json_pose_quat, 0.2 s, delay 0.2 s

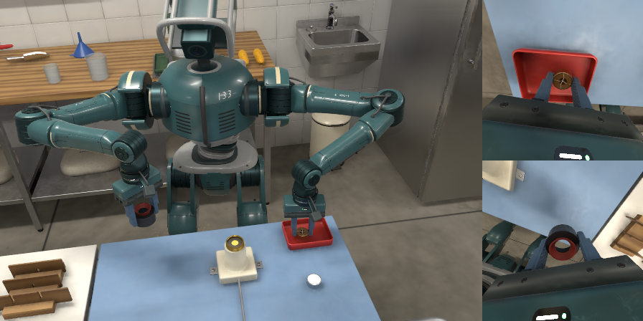R 419 -142 178, 0 -1 -100, 72 -69 1, 55. L 332 276 25, -1 0 -100, 0 -100 0, 35. Base. Camera 1238 136 919, -82 -3 -58, -1 100 -3
{"right": {"position": [0.419, -0.142, 0.178], "rotation": [0.004, 0.919, 0.394, -0.001], "gripper": 0.055}, "left": {"position": [0.332, 0.276, 0.025], "rotation": [0.000, -1.000, 0.000, 0.005], "gripper": 0.035}, "base": [0.000, 0.000, 0.000]}

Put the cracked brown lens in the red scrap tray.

{"right": {"position": [0.420, -0.142, 0.178], "gripper": 0.045}, "left": {"rotation": [0.001, -1.000, 0.000, 0.005], "gripper": 0.046}}
